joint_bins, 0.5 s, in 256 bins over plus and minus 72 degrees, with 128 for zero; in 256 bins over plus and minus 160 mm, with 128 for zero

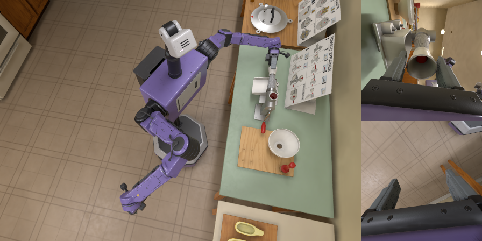R joints 121 0 -73 120 -132 72 50, 248 -568 168, 0 0 -100, 0 100 0, 94. L joints 157 124 29 72 9 -118 -158, 392 501 170, 44 -90 0, -15 -7 99, 60. Torso joints 828. Base. Camera 485 -447 1378, -27 27 -93, 79 61 -5

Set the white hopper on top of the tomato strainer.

128 128 128 128 128 128 128 255 128 124 127 119 137 118 131 174 128 128 128 128
